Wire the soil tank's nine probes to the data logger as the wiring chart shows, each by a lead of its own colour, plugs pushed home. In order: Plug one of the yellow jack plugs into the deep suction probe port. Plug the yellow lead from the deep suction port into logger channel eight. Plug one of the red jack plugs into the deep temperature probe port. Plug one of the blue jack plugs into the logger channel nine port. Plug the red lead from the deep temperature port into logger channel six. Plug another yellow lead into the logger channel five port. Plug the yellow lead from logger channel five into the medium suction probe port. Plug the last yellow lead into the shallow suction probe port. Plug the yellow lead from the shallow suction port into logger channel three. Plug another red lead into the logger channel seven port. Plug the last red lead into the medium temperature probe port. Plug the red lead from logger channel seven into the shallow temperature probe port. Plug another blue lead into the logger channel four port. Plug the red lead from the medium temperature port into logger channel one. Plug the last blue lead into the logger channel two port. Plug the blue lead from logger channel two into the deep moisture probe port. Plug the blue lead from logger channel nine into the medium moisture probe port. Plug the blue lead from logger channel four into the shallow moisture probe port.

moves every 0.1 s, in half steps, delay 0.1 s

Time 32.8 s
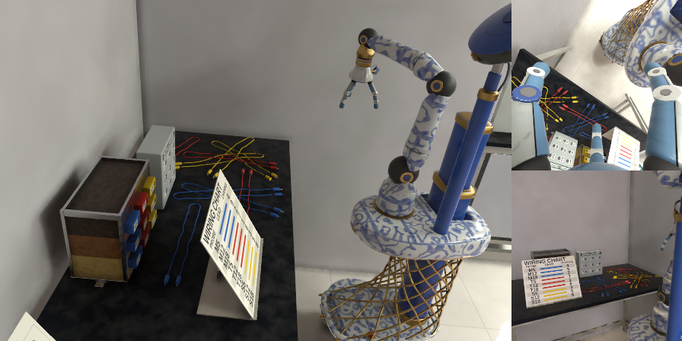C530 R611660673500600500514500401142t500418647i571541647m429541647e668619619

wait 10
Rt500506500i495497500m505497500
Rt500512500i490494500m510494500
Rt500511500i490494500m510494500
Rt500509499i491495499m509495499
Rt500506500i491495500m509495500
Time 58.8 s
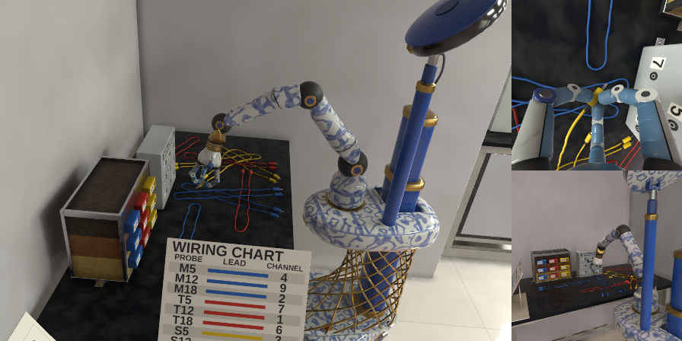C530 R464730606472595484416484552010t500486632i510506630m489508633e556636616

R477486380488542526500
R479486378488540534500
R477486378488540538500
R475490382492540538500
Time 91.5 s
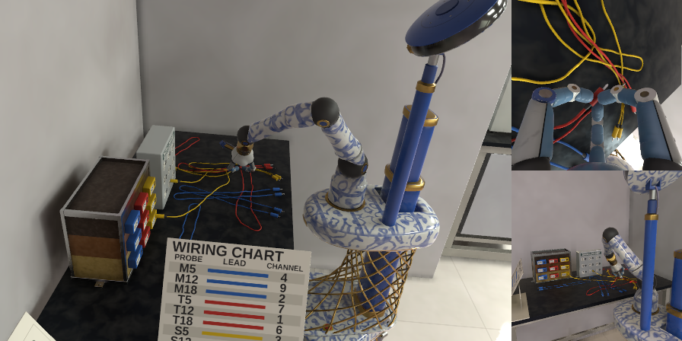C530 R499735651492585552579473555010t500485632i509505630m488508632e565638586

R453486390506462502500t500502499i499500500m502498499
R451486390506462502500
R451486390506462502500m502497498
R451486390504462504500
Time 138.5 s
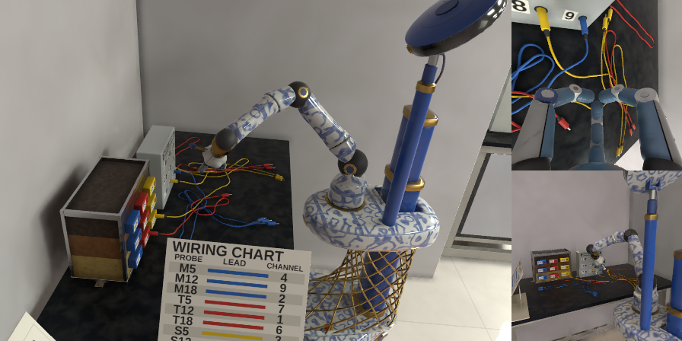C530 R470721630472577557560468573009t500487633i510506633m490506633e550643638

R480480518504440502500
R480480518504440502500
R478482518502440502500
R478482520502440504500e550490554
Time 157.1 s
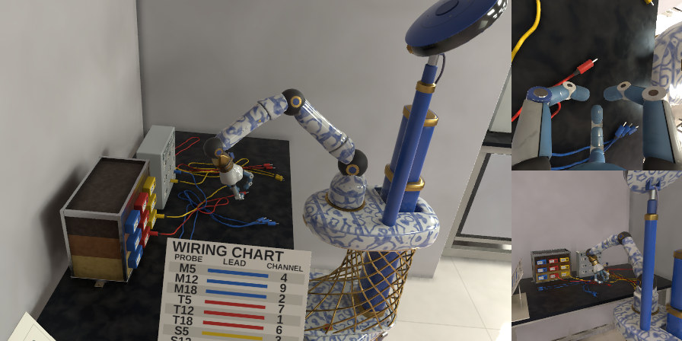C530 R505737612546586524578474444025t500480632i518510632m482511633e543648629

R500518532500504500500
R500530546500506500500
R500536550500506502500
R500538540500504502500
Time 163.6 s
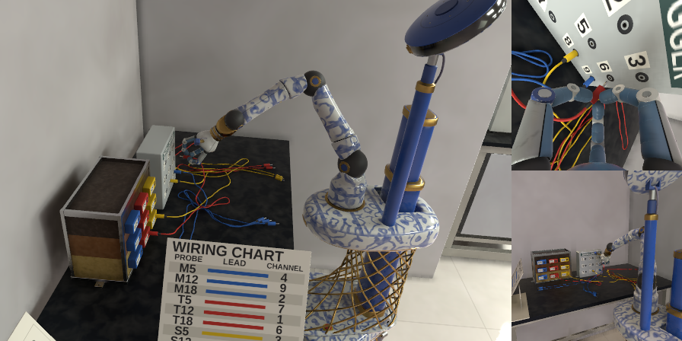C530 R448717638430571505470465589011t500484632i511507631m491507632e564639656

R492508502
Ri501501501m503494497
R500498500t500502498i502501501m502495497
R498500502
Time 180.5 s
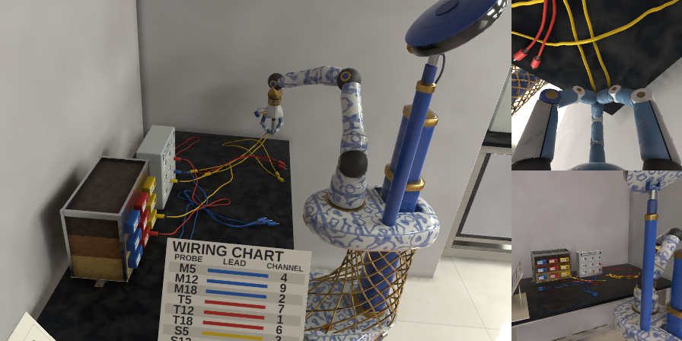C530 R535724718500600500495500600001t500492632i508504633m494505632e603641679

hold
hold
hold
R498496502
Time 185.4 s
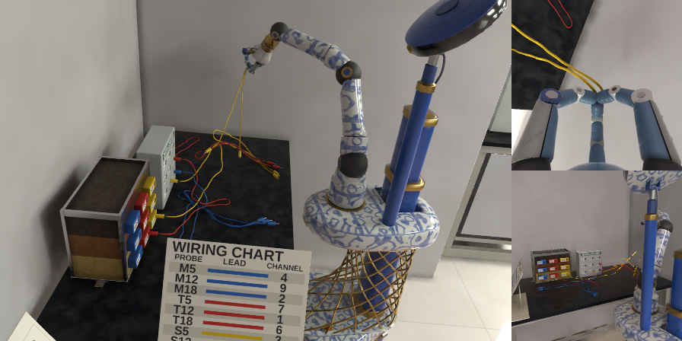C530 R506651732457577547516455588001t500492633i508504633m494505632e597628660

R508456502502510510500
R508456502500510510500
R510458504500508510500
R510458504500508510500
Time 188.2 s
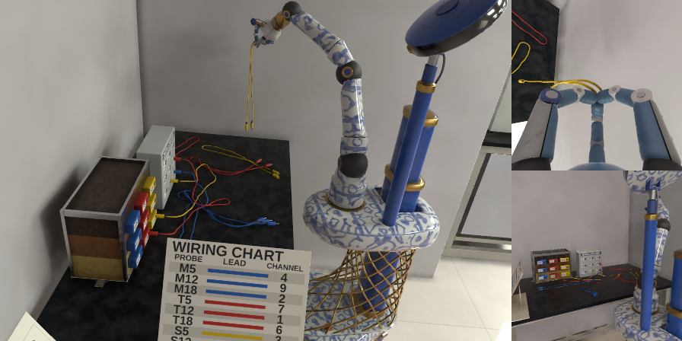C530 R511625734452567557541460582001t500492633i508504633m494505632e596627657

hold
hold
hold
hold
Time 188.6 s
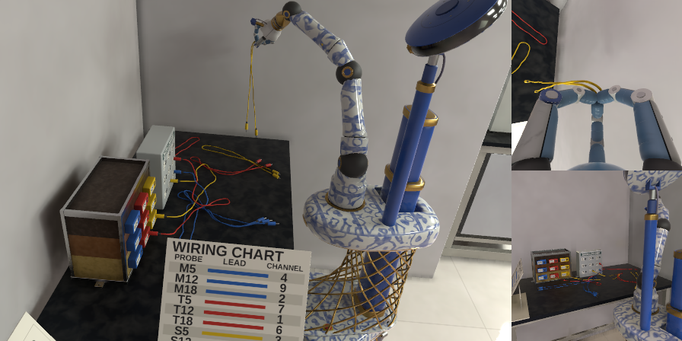C530 R511625734452567557541460582001t500492633i508504633m494505632e596627657

hold
hold
hold
hold
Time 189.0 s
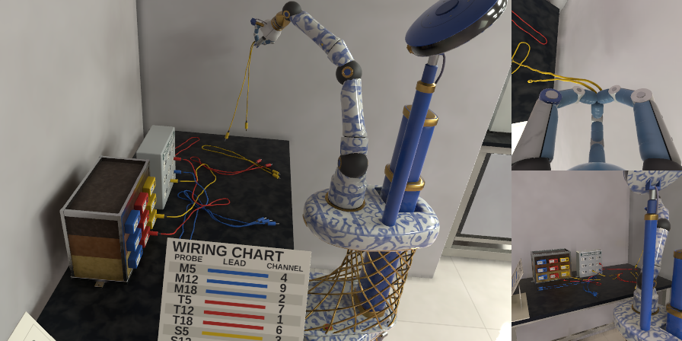C530 R511625734452567557541460582001t500492633i508504633m494505632e596627657

hold
hold
hold
hold
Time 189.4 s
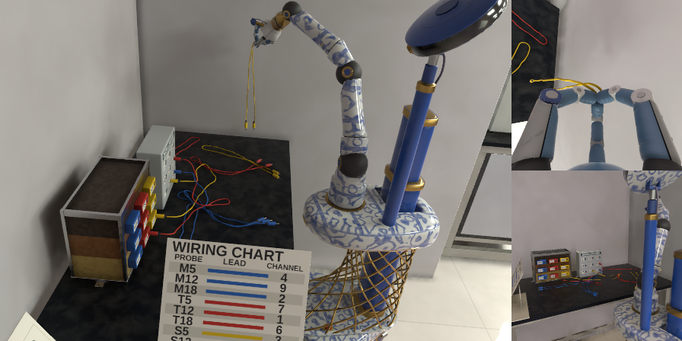C530 R511625734452567557541460582001t500492633i508504633m494505632e596627657

hold
hold
hold
hold
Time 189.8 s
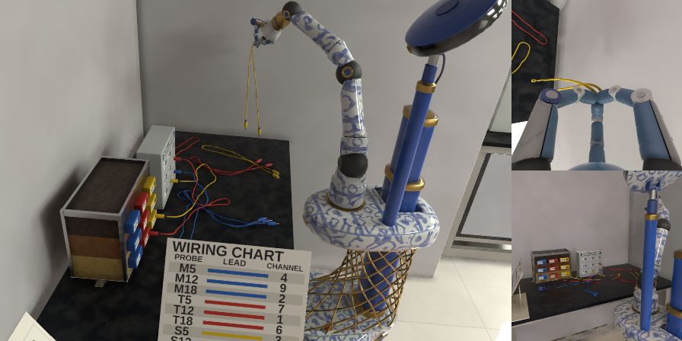C530 R511625734452567557541460582001t500492633i508504633m494505632e596627657

hold
hold
hold
hold
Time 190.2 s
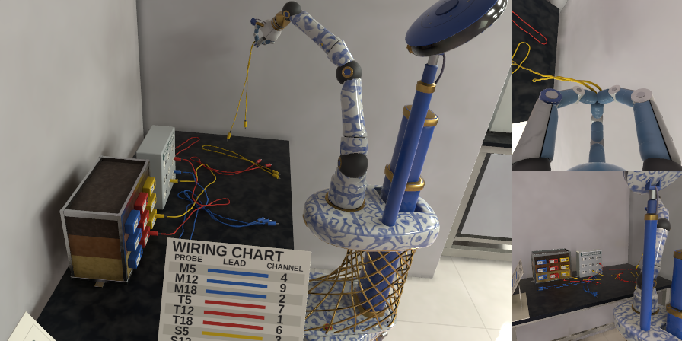C530 R511625734452567557541460582001t500492633i508504633m494505632e596627657

hold
hold
hold
hold
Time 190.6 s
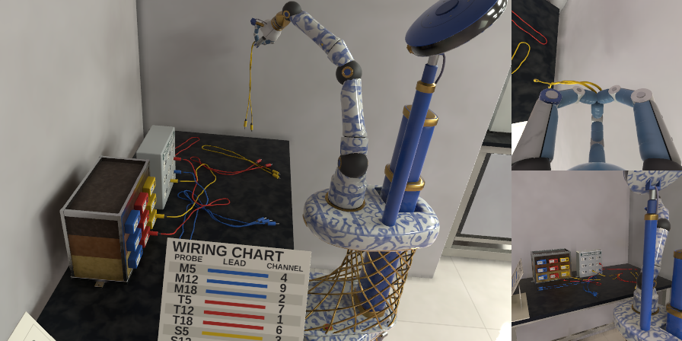C530 R511625734452567557541460582001t500492633i508504633m494505632e596627657

hold
hold
hold
hold
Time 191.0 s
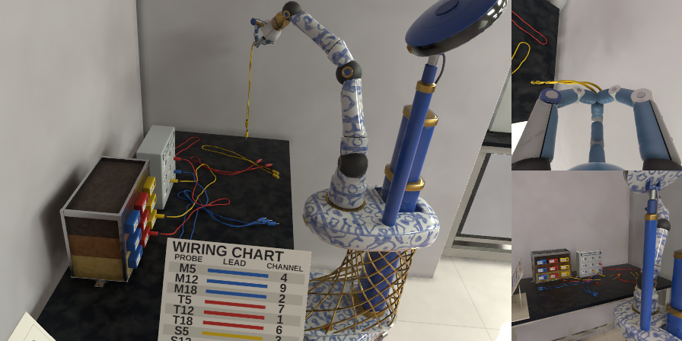C530 R511625734452567557541460582001t500492633i508504633m494505632e596627657

hold
hold
hold
hold
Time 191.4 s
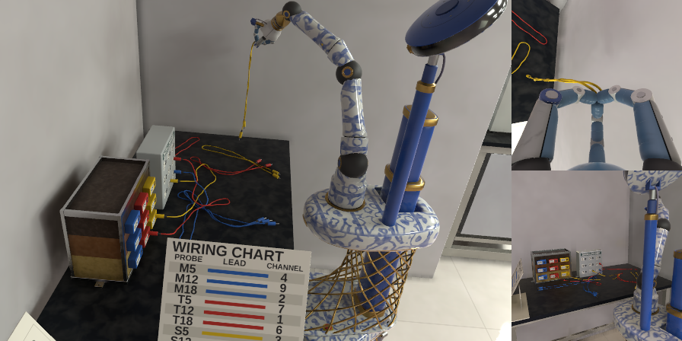C530 R511625734452567557541460582001t500492633i508504633m494505632e596627657

hold
hold
hold
hold
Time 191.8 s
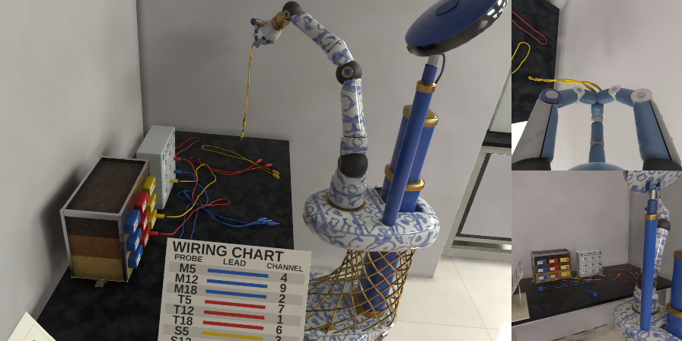C530 R511625734452567557541460582001t500492633i508504633m494505632e596627657

hold
hold
hold
hold
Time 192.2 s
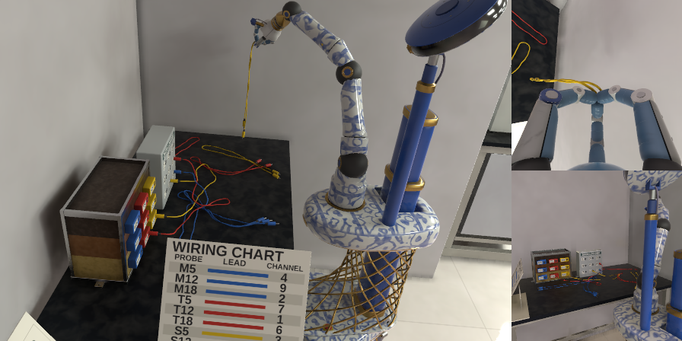C530 R511625734452567557541460582001t500492633i508504633m494505632e596627657

hold
hold
hold
hold
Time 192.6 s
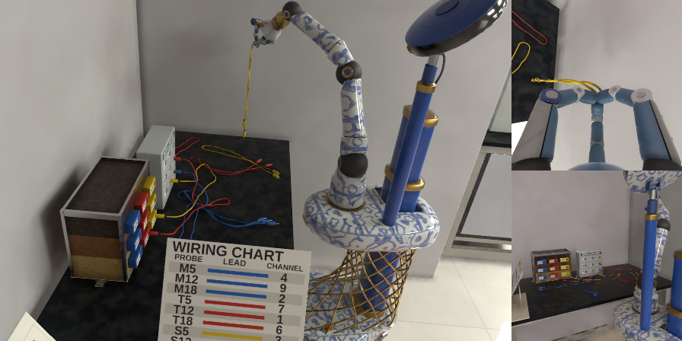C530 R511625734452567557541460582001t500492633i508504633m494505632e596627657

hold
hold
hold
hold
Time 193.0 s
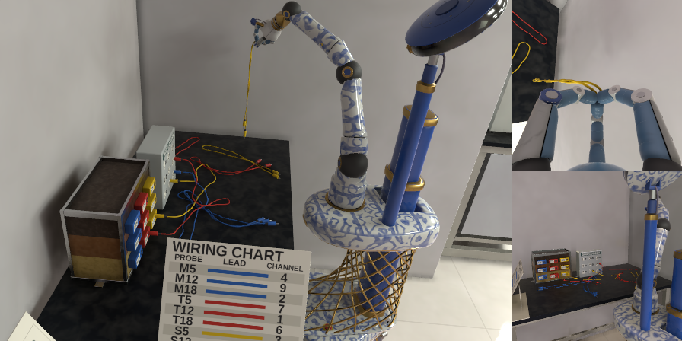C530 R511625734452567557541460582001t500492633i508504633m494505632e596627657

hold
hold
hold
hold
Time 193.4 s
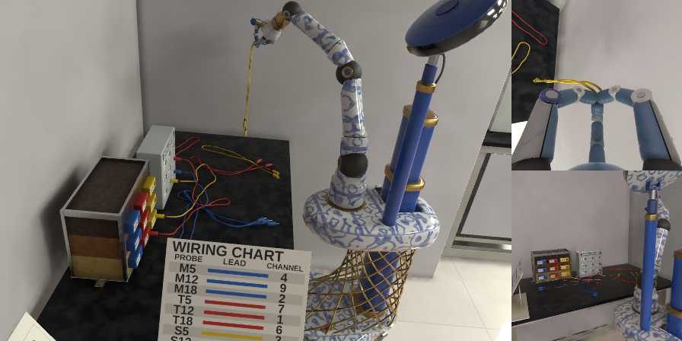C530 R511625734452567557541460582001t500492633i508504633m494505632e596627657

hold
hold
hold
hold
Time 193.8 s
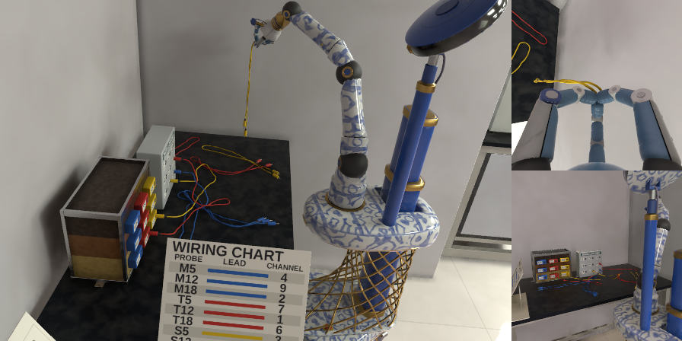C530 R511625734452567557541460582001t500492633i508504633m494505632e596627657

hold
R500506514
R502512526
R502514534
R502514534
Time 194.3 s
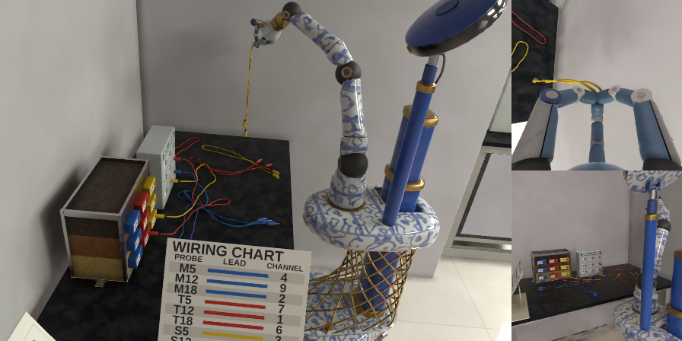C530 R512627738452567557541460582001t500492633i508504633m494505632e596628659

R500514532500500500500
R500514532
R502518532
R502522526498502500500
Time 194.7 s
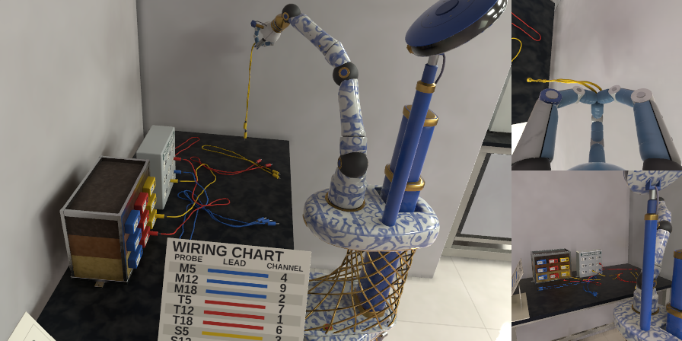C530 R512630744452567557541460582001t500492633i508504633m494505632e594630663

R500532502496504502500
R496542474492508504500
R498548460490510504500
R498548458490508504500
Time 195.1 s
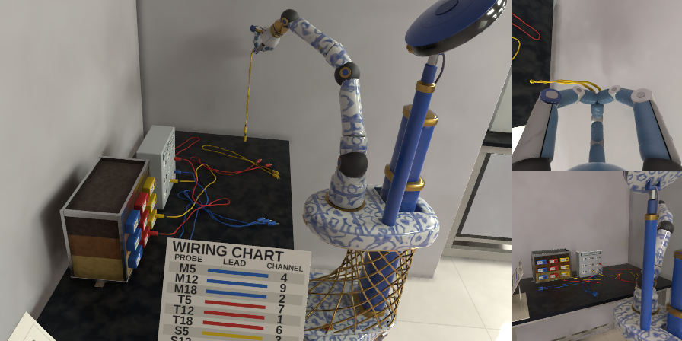C530 R512637745453568556545463582001t500492633i508504633m494505632e597629662

R498550460488508504500
R498548458488508504500e518488474
R498550456488510502500e516488476
R498552454488510502500e514490478
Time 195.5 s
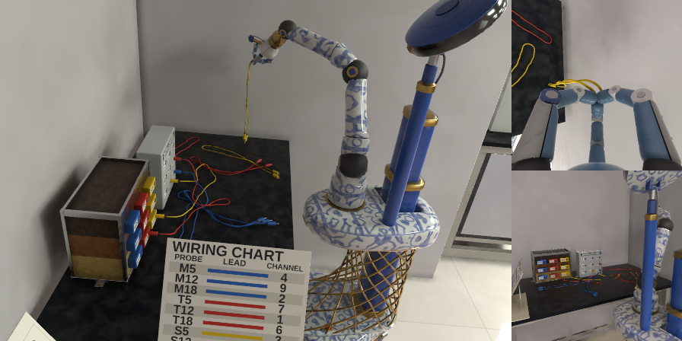C530 R511647736454571554551471581001t500492633i508504633m494505632e602625655

R496556446484512504500e512490476
R494562440480516506500e510492478
R494564434478520504500e506492478
R494568430476522504500e504494484
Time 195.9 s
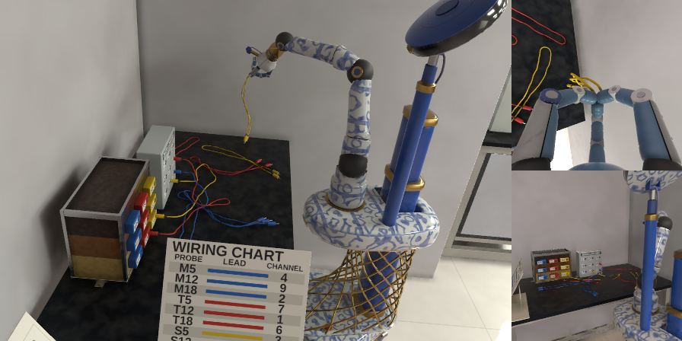C530 R510659724457575551560481578000t500492633i508504633m494505632e605623649

R495568428476522504500e502494484
R496566430476522504500e500496490
R494568430476524504500i490495493e496498492
R494566430478524504500e490498488
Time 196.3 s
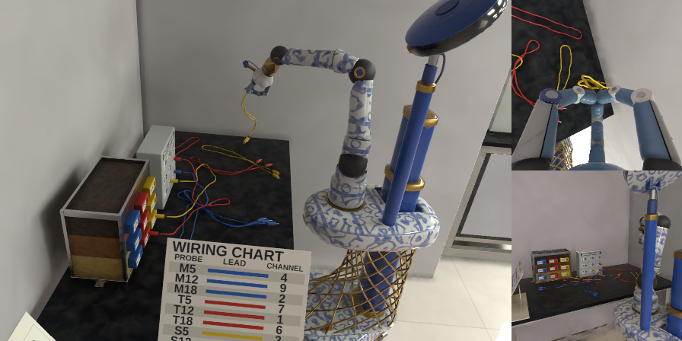C530 R509674709463582544573496568000t500492633i508504633m494505632e605621645

R493566428478524502500e486496482
R495566428478524502500e482496484
R494568430478524502500
R496566430480524502500
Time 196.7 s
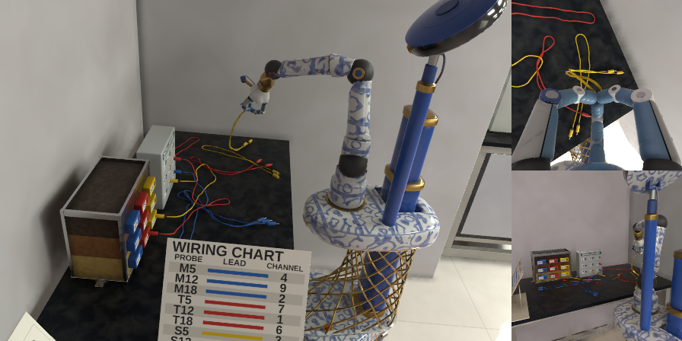C530 R508689693469587538584507553000t500492633i508503633m494505632e602621642

R494564430480524500500
R494562432480524498500
R494562434480524498500
R494562434482522498500
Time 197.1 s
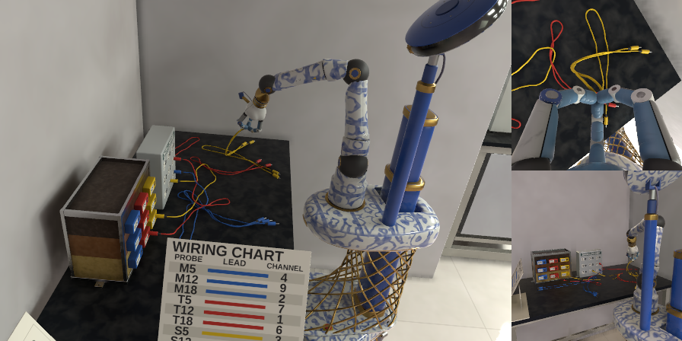C530 R506703678475592530593513535000t500492632i508503633m494505632e598621643

R494560434482522496500
R494560434482522496500
R494558436482522496500
R494558434482522494500
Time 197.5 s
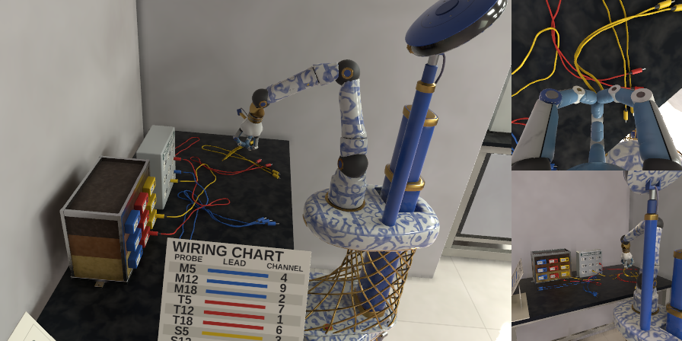C530 R505718662483596520598514515000t500492632i508503633m494505632e589625649

R494560434484522494500
R494560434484522494500
R494558436484522494500
R494558440486520492500
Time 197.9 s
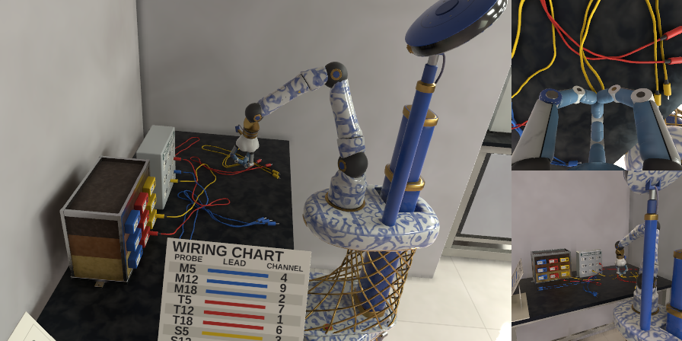C530 R504731647491599511599509496000t500492632i508503633m494505632e578630652

R496552450488512492500
R496544460488506492500
R498538470490502494500
R498532476492500494500
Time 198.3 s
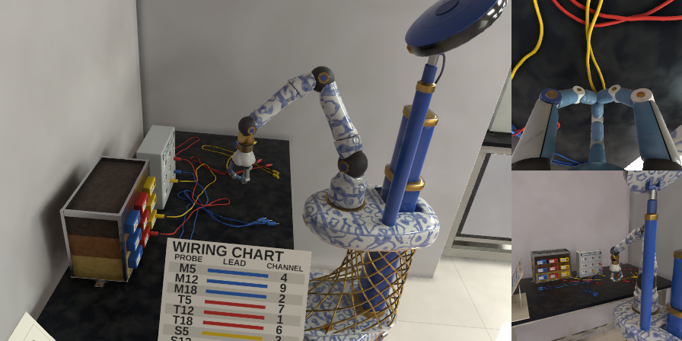C530 R503741638497600504599503487000t500492632i508503633m494505632e570634655

R498518486t500499498i497500496m501498497
Rt500486501i510507500m488506501
Rt500478502i519513502m479511502
Rt500479502i520512502m479512502
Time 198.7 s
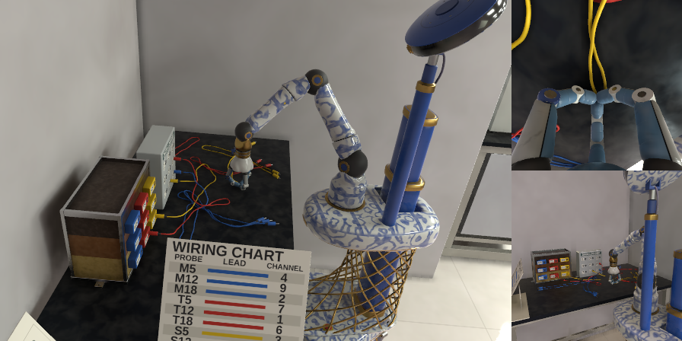C530 R503745634500600500599500487013t500484633i512507632m488507632e566637656

Ri513508501m487507501
Ri506503500
hold
hold
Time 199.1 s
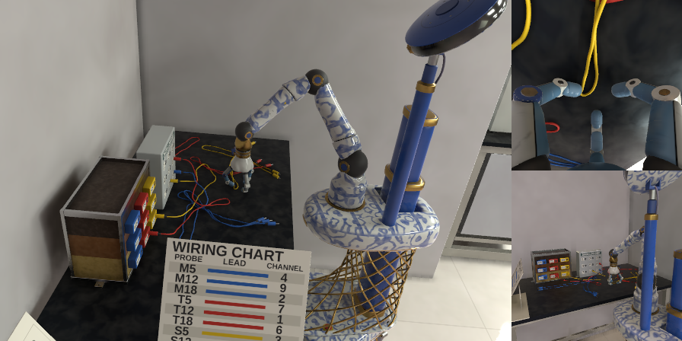C530 R503745634500600500599500487049t500468634i528516634m472516634e566637656

hold
R500498500
R500484500
R500470500
R502458500
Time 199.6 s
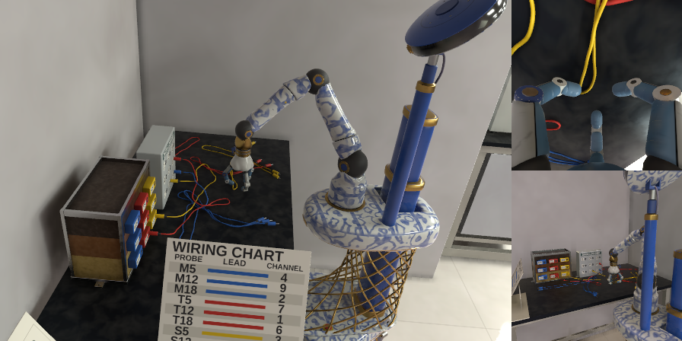C530 R503742634500600500599500487050t500467634i529516634m472516634e568636656

R500454498
R500460500
R500468500
R500482500
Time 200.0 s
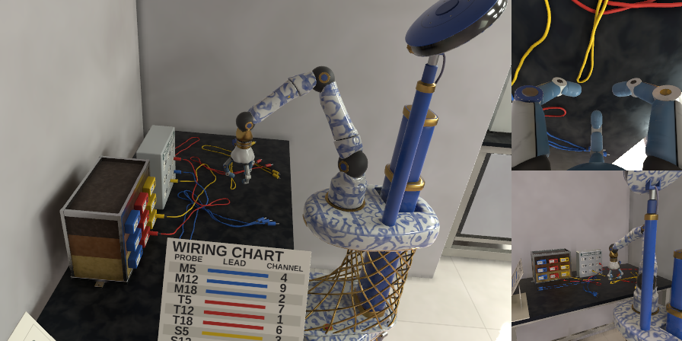C530 R503734634500600500599500488050t500467634i529516634m472516634e571633654

hold
hold
hold
R504500524502502498500t500503499i497499499m502499499
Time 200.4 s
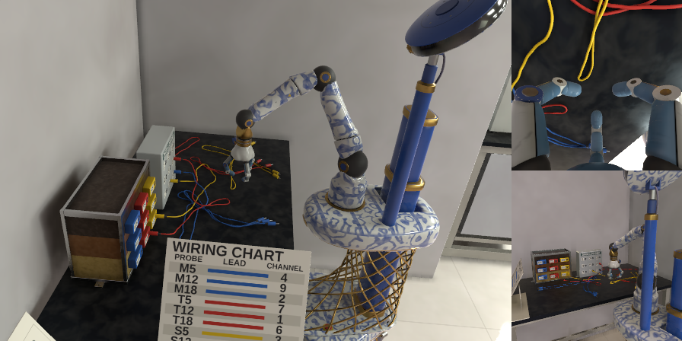C530 R503733634500600500599500488050t500467634i529516634m472516634e572633654

R506502552506502494500t500509499i493496499m507496499
R511502580512502492500t500511499i490494499m510494499
R513504600516504490500i495497500m505497500
R515504614518504488500t500504500i495497500m505497500
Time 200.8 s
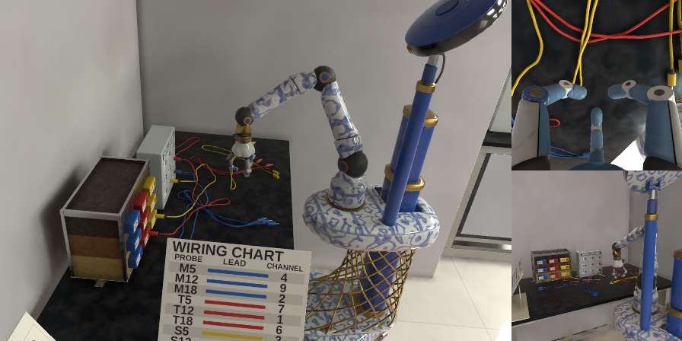C530 R505734650505600507599496485031t500478633i521512633m479512633e573634656

R515504622518504486500t500501500i498499499m502499499
R515504626518506486500t500503498i495497497m505497497
R515504628520506486500t500498500i499500500m501500500
R515504626520504484500t500501499i496498499m504498499
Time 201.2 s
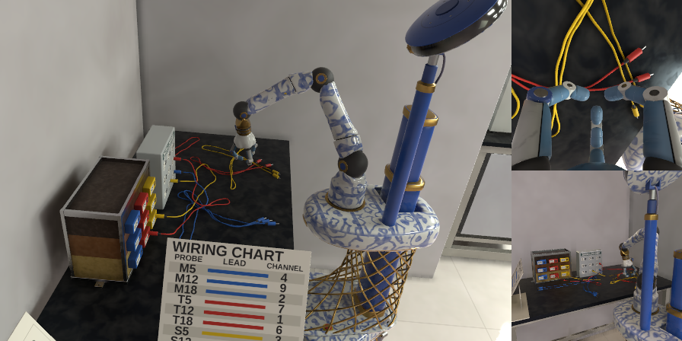C530 R508735673515597517598489482024t500480632i517510631m483510631e572636661

R515504624520504484500t500500501i501500501m499501501e484532532
R515504626520504486500t500502499i498499499m502499499
R515504626520504486500t500500501i502501501m498501501
R515504614518504486500
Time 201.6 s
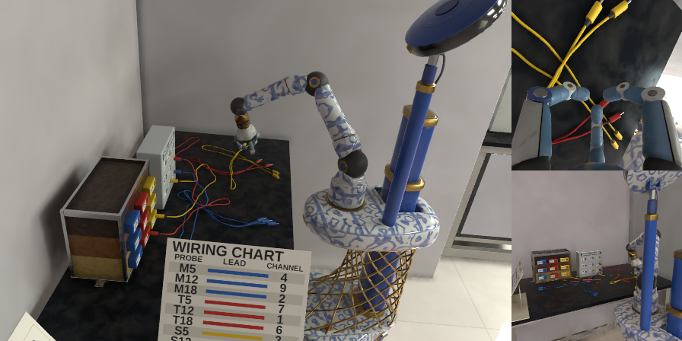C530 R512736701526592528595480477022t500480632i516509631m484510632e569643667

R513504602518502488500m499501501
R509502580514502490500
R506502556510502494500
R502502530506500496500
